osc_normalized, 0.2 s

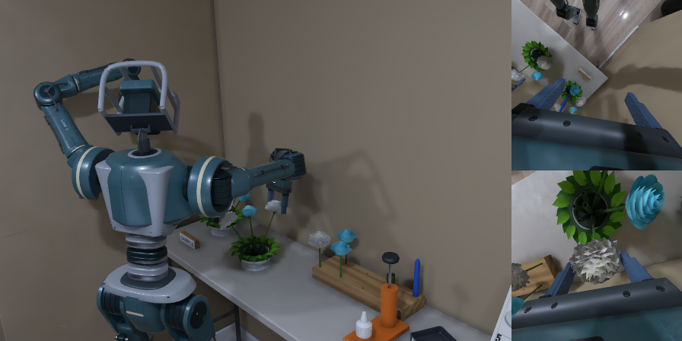R 546 -217 202, -21 5 -98, 55 83 -7, 81. L 340 241 575, 0 0 -100, 0 100 0, 110. Base. Camera -1234 -926 1037, 86 38 -33, 39 -92 -5

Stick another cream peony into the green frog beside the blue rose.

[-0.048, 0.024, -0.083, 0.000, 0.000, 0.000, -0.43, 0.000, 0.000, 0.000, 0.000, 0.000, 0.000, -1.00, 0.000, 0.000, 0.000]
